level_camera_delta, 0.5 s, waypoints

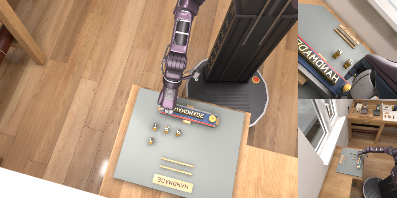R 80 1008 338, 0 100 0, -22 0 -98, 16, tips 13 20 104, 13 59 106, 5 36 62, -8 33 55, -18 32 49. Base. Camera 1071, 0 94 35, 100 0 0

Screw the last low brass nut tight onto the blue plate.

R489499503500435500501t499499500i499499500m500500500r500500500l500500500 B500500500
